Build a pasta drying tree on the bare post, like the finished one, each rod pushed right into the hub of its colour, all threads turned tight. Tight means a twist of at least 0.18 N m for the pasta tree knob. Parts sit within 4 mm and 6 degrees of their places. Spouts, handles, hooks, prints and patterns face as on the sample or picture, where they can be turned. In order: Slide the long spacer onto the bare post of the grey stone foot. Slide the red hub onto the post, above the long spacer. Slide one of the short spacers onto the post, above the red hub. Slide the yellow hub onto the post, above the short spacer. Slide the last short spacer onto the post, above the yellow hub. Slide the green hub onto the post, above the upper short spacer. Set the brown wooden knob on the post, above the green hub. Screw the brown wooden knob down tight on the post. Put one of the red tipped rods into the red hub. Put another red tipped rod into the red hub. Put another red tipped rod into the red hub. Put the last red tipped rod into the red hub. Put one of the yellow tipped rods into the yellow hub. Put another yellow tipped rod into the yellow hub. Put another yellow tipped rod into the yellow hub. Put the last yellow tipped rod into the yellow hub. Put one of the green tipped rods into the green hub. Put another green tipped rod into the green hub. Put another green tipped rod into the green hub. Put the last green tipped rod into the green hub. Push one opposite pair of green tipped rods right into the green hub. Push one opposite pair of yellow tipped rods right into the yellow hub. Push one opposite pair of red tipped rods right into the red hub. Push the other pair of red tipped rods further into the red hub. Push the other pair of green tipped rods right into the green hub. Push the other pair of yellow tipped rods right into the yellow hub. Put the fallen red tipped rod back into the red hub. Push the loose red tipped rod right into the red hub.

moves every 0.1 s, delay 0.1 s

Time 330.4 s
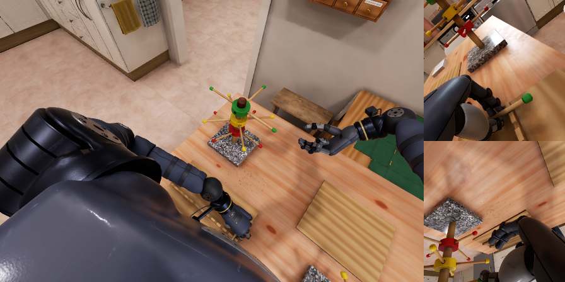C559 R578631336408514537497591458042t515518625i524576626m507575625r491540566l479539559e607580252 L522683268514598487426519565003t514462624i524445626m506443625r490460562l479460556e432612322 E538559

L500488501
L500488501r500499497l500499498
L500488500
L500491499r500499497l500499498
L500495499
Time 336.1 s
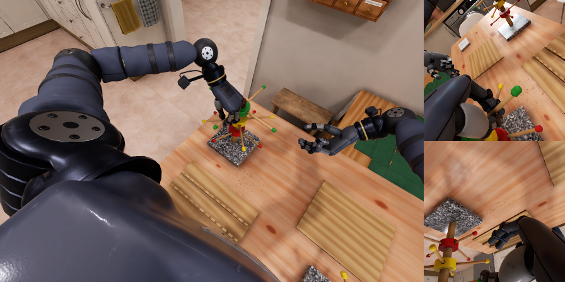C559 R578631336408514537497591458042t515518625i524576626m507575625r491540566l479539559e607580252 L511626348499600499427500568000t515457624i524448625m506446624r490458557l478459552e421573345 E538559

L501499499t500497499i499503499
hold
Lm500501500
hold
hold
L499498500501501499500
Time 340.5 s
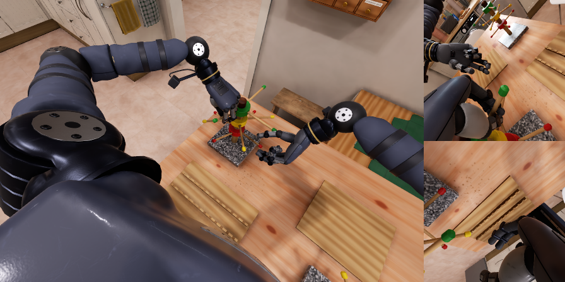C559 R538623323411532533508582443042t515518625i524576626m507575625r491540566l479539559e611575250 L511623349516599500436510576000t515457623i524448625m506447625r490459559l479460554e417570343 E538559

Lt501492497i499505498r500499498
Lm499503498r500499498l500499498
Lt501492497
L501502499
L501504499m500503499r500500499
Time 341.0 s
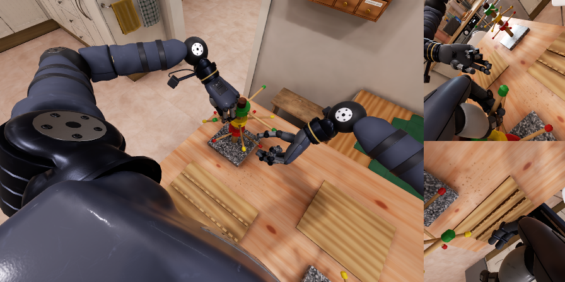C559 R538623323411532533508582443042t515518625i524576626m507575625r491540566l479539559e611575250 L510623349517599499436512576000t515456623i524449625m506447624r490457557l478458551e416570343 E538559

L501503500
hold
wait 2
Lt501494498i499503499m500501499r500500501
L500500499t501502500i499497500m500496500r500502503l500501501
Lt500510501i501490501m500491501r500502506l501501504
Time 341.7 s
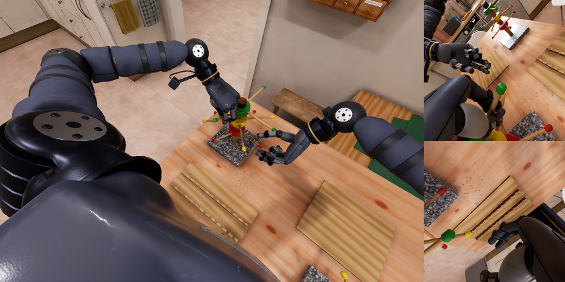C559 R538623323411532533508582443042t515518625i524576626m507575625r491540566l479539559e611575250 L511625349517599499436512576000t515456623i524449625m506448624r490457556l478458551e417571343 E538559

Lt500513501i500487501m500490501l501502505
L500500500i500491500
Lr500500502
Lr500500502l500500502
Lr500500502
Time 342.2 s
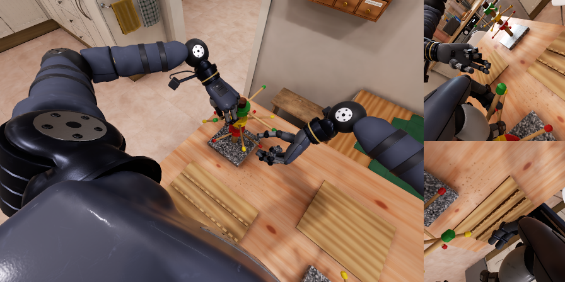C559 R538623323411532533508582443042t515518625i524576626m507575625r491540566l479539559e611575250 L511625349517599499436512576017t515469624i524437625m506437625r490459562l479460556e417571343 E538559

Lr500500502l500500502
Lr500500502l500500502
L501500499
hold
L499492499l501501501
L495478498
L494475498
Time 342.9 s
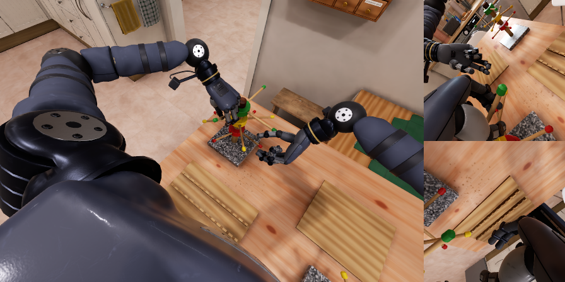C559 R538623323411532533508582443042t515518625i524576626m507575625r491540566l479539559e611575250 L511623349517599499436512576018t515469624i524437625m506437625r490459566l478461559e417571343 E538559

L496483498
L496486499
L495481499
L495478499
L495480499
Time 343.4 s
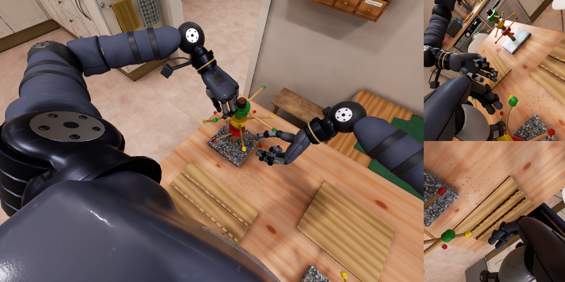C559 R538623323411532533508582443042t515518625i524576626m507575625r491540566l479539559e611575250 L508612348517599499436512576018t515469624i524437625m506437625r490459566l479461560e413566342 E538559

L497487499
L499495499
hold
L500500500
hold
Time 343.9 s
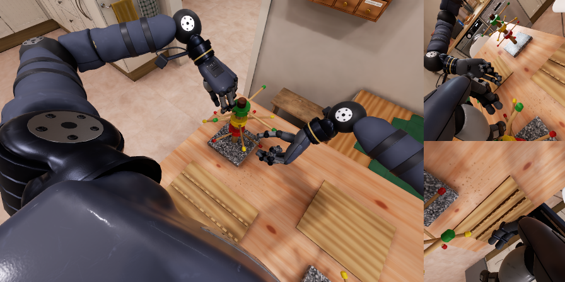C559 R538623323411532533508582443042t515518625i524576626m507575625r491540566l479539559e611575250 L507606348517599499436512576018t515469624i524437625m506437625r490459566l479461560e412564342 E538559

R501495497 L500497501
R504486491 L500494503
R510475483 L501492504500499500500
R518467476500500501500 L501491504
R524463472e522479470 L500491504
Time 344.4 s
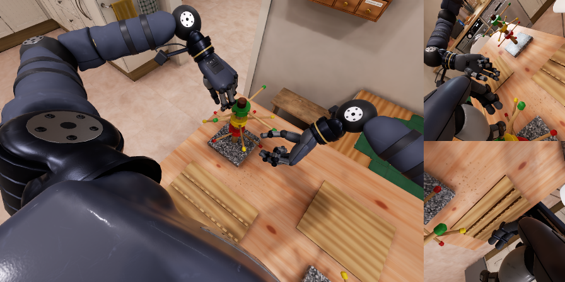C559 R540617319411532533508582443042t515518625i524576626m507575625r491540566l479539559e615572246 L507604349517599499436512576018t515469624i524437625m506437625r490459566l479461560e413564342 E538559

R527463471 L500491504500499501500
R528463472500499501500 L501492504
R528463473 L501493504
R526464473 L500494504
R523464473 L500493504
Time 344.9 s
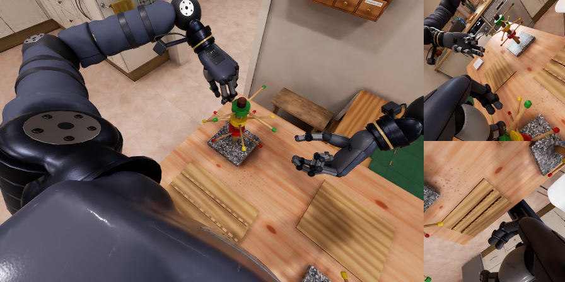C559 R554597304411531533507582443042t515518625i524576626m507575625r491540566l479539559e625561228 L507600351516599499435511575018t515469624i524437625m506437625r490459566l479461560e414563343 E538559

R517469478501500501500 L500493503
R509478485 L500494503
R503487492 L500496503500499500500
R501495497 L500498502
hold
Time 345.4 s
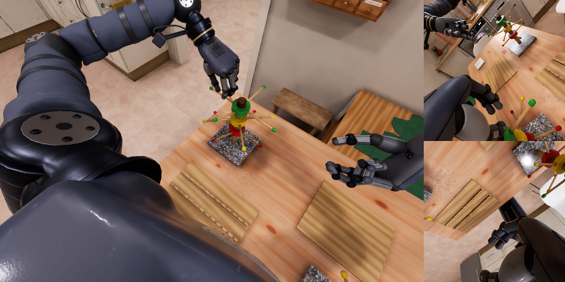C558 R562582293411530534507583444042t515518625i524576626m507575625r491540566l479539559e628555217 L507596353516599500434511574018t515469624i524437625m506437625r490459566l479461560e415563344 E538559

R500500500
hold
R500500500 B500500503
B500500513
B500500527
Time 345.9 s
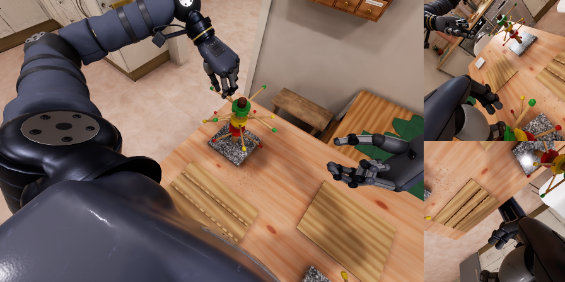C558 R562582293411530534507583444042t515518625i524576626m507575625r491540566l479539559e628555216 L507596353516599500434511574018t515469624i524437625m506437625r490459566l479461560e415563345 E538559

L498500501 B500500542
L497500501 B500500553
R498500501 B500500562
R498500501 B500500568
L499500499 B500500572
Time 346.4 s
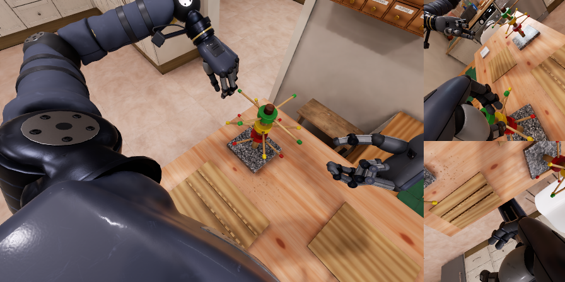C559 R562582293411530534507583444042t515518625i524576626m507575625r491540566l479539559e628555212 L507596353516599500434511574018t515469624i524437625m506437625r490459566l479461560e418563346 E538559

B500500572
B500500570
B500500566
B500500559
B500500548
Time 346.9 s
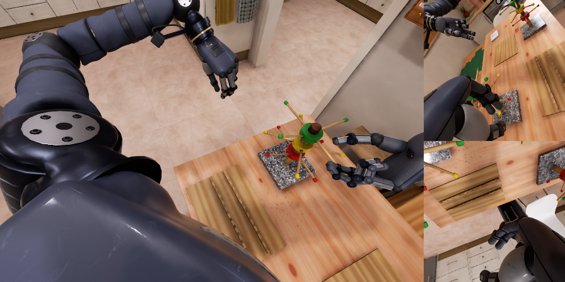C559 R562582293411530534507583444042t515518625i524576626m507575625r491540566l479539559e628555213 L507596353516599500434511574018t515469624i524437625m506437625r490459566l479461560e417563345 E538559

B500500536
L502500499 B500500522
R502500498 B500500509
L503500499
L502499499
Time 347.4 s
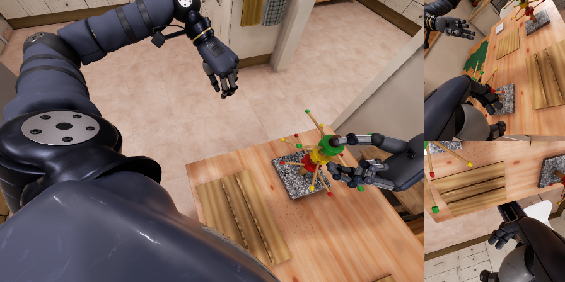C559 R562582293411530534507583444042t515518625i524576626m507575625r491540566l479539559e628555216 L507596353516599500434511574018t515469624i524437625m506437625r490459566l479461560e415563344 E538559

hold
hold
hold
R500501500 L500502500
R500506500e500506500 L500506500e500506500
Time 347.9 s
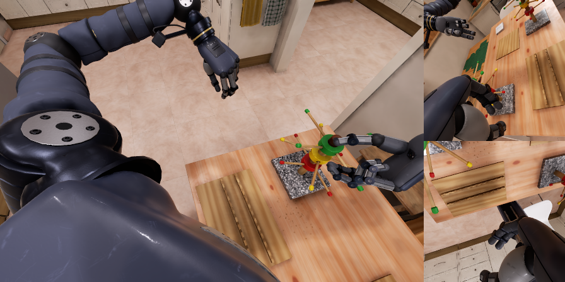C559 R562582293411530534507583444042t515518625i524576626m507575625r491540566l479539559e628555216 L507596353516599500434511574018t515469624i524437625m506437625r490459566l479461560e415563344 E538559

R500513500e500514500 L500513500e500514500
R500520500e500520500 L500519500e500519500
R500524500e500522499 L500524500e500521500
R500525500e500523499 L500525500e500522500
R500524500e500523500 L500524500e500522500
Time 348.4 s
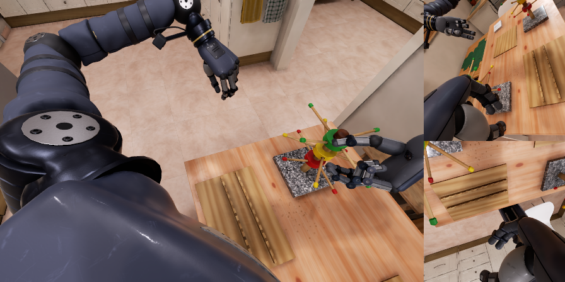C559 R562584293411530534507583444042t515518625i524576626m507575625r491540566l479539559e628554216 L507598353516599500434511574018t515469624i524437625m506437625r490459566l479461560e414562344 E538559

R500523499e500522500 L500523500e500522500
R500521499e500521500 L500521499e500522500
R500520500e500522500 L500521499e500522500
R500521500e500522500 L500521500e500522500
R500521500e500521500 L500521500e500522500
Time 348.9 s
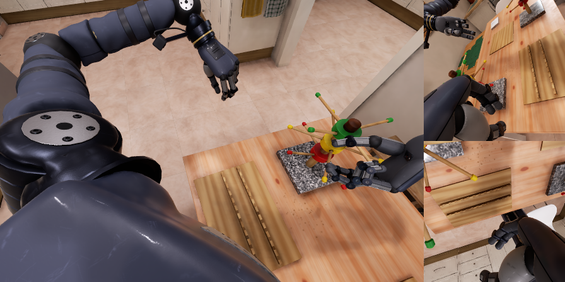C559 R562584293411530534507583444042t515518625i524576626m507575625r491540566l479539559e628555216 L507598353516599500434511574018t515469624i524437625m506437625r490459566l479461560e414562344 E538559

R500521500e500521500 L500520500e500522500
R500521500e500521500 L500520500e500521500
R500518500e500520500 L500518500e500520500
R500512500e500517501 L500513500e501518501
R500506500 L500506500
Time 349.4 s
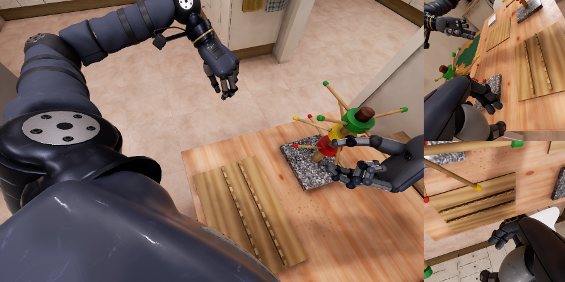C559 R562583293411530534506583444042t515518625i524576626m507575625r491540566l479539559e628555216 L507597353516599500434511574018t515469624i524437625m506437625r490459566l479461560e414562344 E538559

hold
hold
hold
hold
hold
E487497
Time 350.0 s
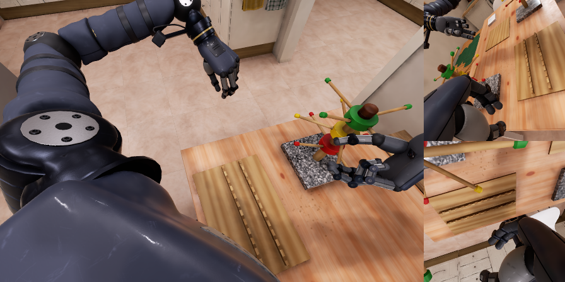C559 R562582293411530534507583444042t515518625i524576626m507575625r491540566l479539559e628555216 L507596353516599500434511574018t515469624i524437625m506437625r490459566l479461560e415563344 E538559

E460490
E425481
E395473
E377469
E375468
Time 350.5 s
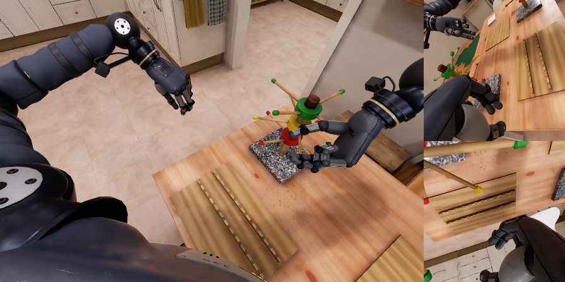C555 R545583307405530509521583448042t515518625i524576626m507575625r491540566l479539559e629556250 L476597350516599504417511554018t515469624i524437625m506437625r490459566l479461560e389564317 E523555

E389472
E418479
hold
hold
hold
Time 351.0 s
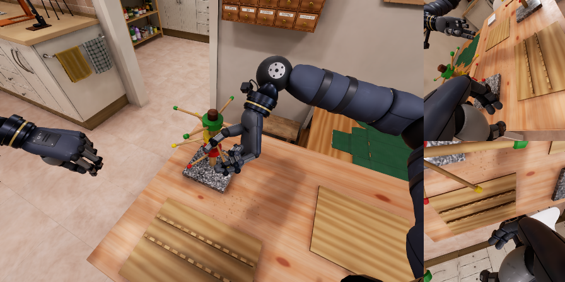C547 R500585318414530458545583467042t515518625i524576626m507575625r491540566l479539559e602558314 L419599319511599512401511502018t515469624i524437625m506437625r490459566l479461560e363566245 E491547

hold
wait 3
Lt502500500i500498501
Lt522493499i501485502m500490503r500500502
Lt543473488i503450494m501465505r499498525l500502509
Lt547455472i503435481m500436495r495464552l494485536
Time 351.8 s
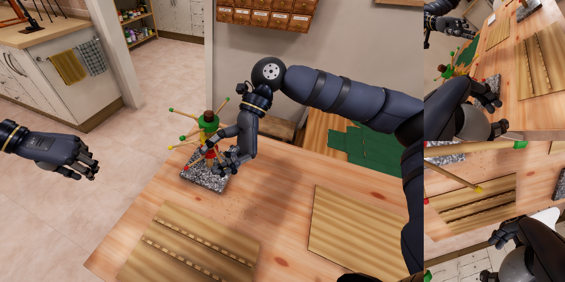C546 R499586318415530457546583467042t515518625i524576626m507575625r491540566l479539559e600558315 L418599318511599512401511501020t521468624i524432626m506435626r490459566l479461560e362566243 E490547

Lt527444459i501444474m498430480r492410538l485446541
Lt497449460m497448474r494404508l478419515
Lt487468475i500488489m498474481l485435493
Lt490487489i500493493m499490490l493467482
Lt495497499m500496496r500491491l501489490
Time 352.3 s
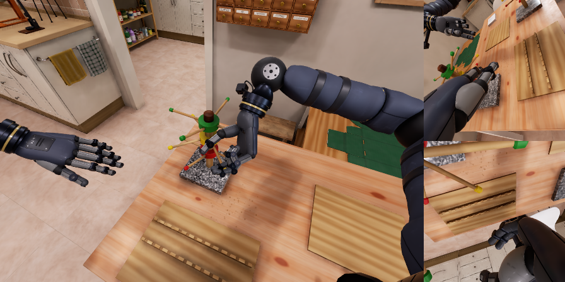C546 R499586318415530457546583467042t515518625i524576626m507575625r491540566l479539559e600558315 L418599318511599512401511501027t559397575i527361601m504349605r483362605l459384592e362566243 E490547

Li498505506m500510509r502512509l506504504
Li497505506m500515514r503515512l507503505
Li497505506m499516513r503515512
Li498506506m500517511r502517509l503504504
Li499508507m500515509r502517508l502505505
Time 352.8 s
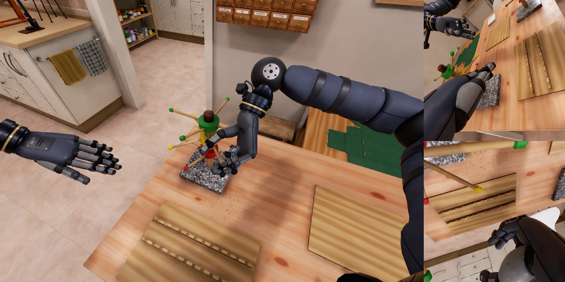C546 R499586318415530457546583467042t515518625i524576626m507575625r491540566l479539559e600558315 L418599318511599512401511501018t556396575i524363604m504364617r486374614l465383592e362566243 E490547

Li499510508m500513506r501514506l501506505
Li499510507m500509503r501509503l501507506
Li499508506m500506501l501509506
Li499507505m500506501
Li500507504m500506501
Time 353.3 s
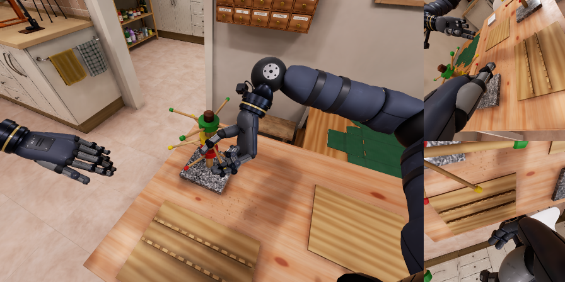C546 R499586318415530457546583467042t515518625i524576626m507575625r491540566l479539559e600558315 L418599318511599512401511501003t556396575i522376615m504381625r488393622l467393601e362566243 E490547

Li499510505m500506500
Li499513506m500506500
Lm500506500
Rt500494500i500506500m500506500 Lm500505500
Rt500485500i500514500m500515500
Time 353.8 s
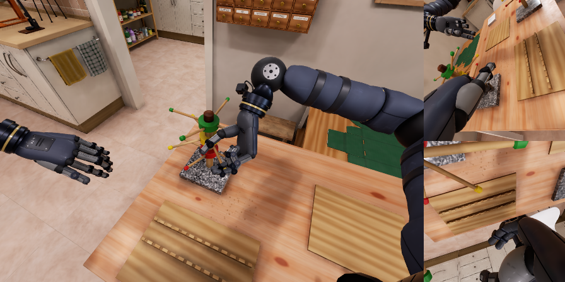C546 R499586318415530457546583467042t515518625i524576626m507575625r491540566l479539559e600558315 L418599318511599512401511501000t556396575i521395624m504391626r488393622l468397602e362566243 E490547

Rt500478500i500522500m500522500
Rt500475498i499521499m500525499
Rm500517500 Ll501501501
Ri500508498
hold
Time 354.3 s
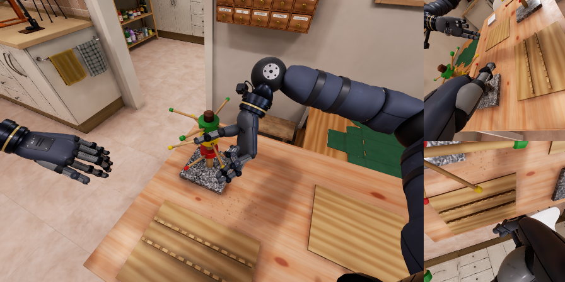C546 R499586318415530457546583467096t515489623i523602625m507605625r491540566l479539559e600558315 L418599318511599512401511501000t556396575i521395625m504393626r488393622l468397603e362566243 E490547

Ll500499500
Ri500501500
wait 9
Rt503501501i500501500
Rt526517503i501510496m499506499r500500502l500500501
Rt553547493i502523487m499518496r499503523l500499510
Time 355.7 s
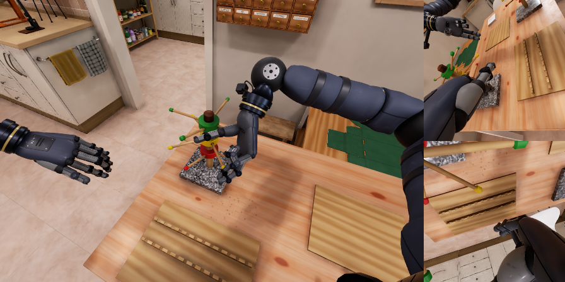C546 R499586318415530457546583467096t515488623i524606624m507607626r491540566l479539559e600558315 L418599318511599512401511501000t556396575i521395625m504393626r488393622l468398604e362566243 E490547

Rt557575474i502530479m498533488r495537551l494515537
Rt527588456i502526478m498536480r492589539l483557541
Rt489574458i501519482m499526482r493595510l480577517
Ri501509491r498563484l485563491
Ri501505494m500505495l496532482
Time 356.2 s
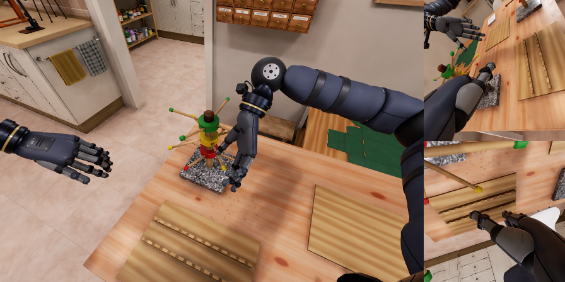C546 R499586318415530457546583467042t575586584i526639603m505648607r483618617l463589605e600558315 L418599318511599512401511501000t556396575i521395625m504393626r488393622l468398604e362566243 E490547

Rt492505498m500502498r500510491l501511491
Ri498492508m500489510r502487510l506497505
Ri497488512m499485513r503485512l506497505
Ri496489510m499484513r503485512l505496505
Ri497489509m499483511r503483509l503492506
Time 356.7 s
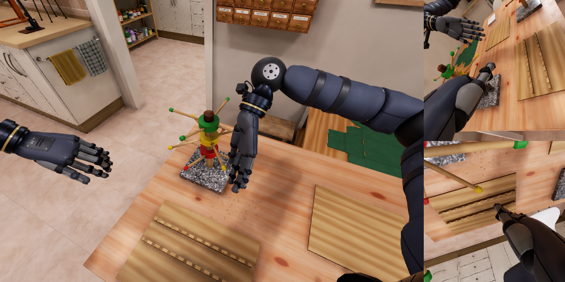C546 R499586318415530457546583467023t556604575i526637605m505647609r484634608l463619591e600558315 L418599318511599512401511501000t556396575i521395625m504393626r488393622l468398604e362566243 E490547

Ri498490507m500482510r502485507
Ri499489507m500485507r501488505l501490507
Ri499488507m500490503r500492502l501494504
Ri499488506m500493501
Ri499489505m500494501
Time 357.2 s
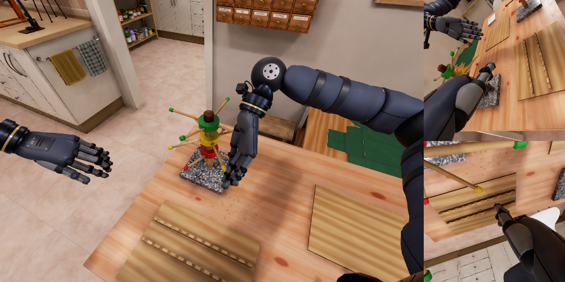C546 R499586318415530457546583467001t556604575i522619618m504620625r487611621l468604602e600558315 L418599318511599512401511501000t556396575i521395625m504393626r488393622l468398604e362566243 E490547

Rm500494500
Rm500494500
Rm500494500
Rm500496500
R501498502502499500500 L503500500501502500500
